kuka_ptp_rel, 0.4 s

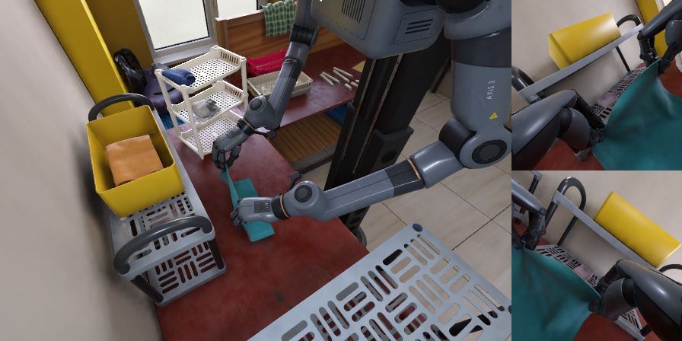R joints -10 22 -49 88 -61 -27 86, 435 -34 128, 34 13 -93, 91 22 36, 0, tips 16 38 124, 24 51 125, 6 50 125, -13 48 121. L joints -21 23 -23 86 -70 6 90, 432 163 112, 31 -23 -92, -90 25 -36, 0, tips 14 -37 124, 24 -51 125, 6 -54 125, -13 -48 121. Torso joints 871. Base. Camera 500 534 743, -19 -63 -75, -94 33 -3

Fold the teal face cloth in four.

R: PTP_REL {A1 3.56, A2 -2.85, A3 3.21, A4 -10.22, A5 -15.98, A6 5.16, A7 16.18}
L: PTP_REL {A1 2.73, A2 -11.64, A3 8.94, A4 -9.18, A5 3.42, A6 8.50, A7 -15.31}
